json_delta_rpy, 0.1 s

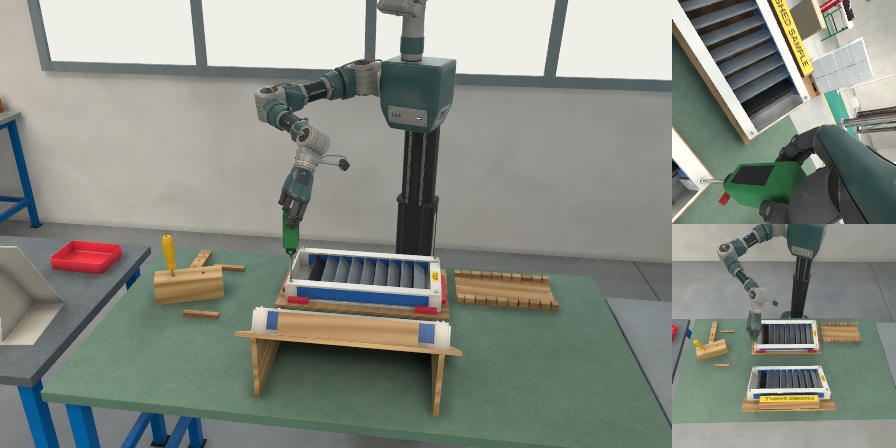R 645 -86 260, 16 -35 -92, 86 51 -5, 36, tips 20 21 124, 24 72 125, 7 71 124, -10 42 56, -21 38 54. Base. Camera 1824 706 926, -79 -44 -43, -49 87 0

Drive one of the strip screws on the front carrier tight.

{"arm": {"position": {"x": 0.1, "y": 0.2, "z": 1.3}, "rotation": {"roll": 0.1, "pitch": -0.2, "yaw": 1.3}, "grip": 0.21}}
